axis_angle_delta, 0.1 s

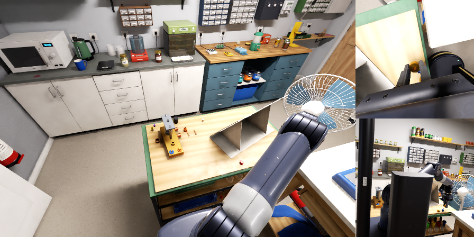R 356 -570 62, 1 0 -100, -100 -6 -1, 25. Base. Camera 21 130 759, 71 -19 -68, -25 -97 0

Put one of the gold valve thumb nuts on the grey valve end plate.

position: -0.3 1.5 4.2; rotation: 0.05 0.02 1.00 1.8; gripper: 0.0
base: 0.0 0.0 0.0
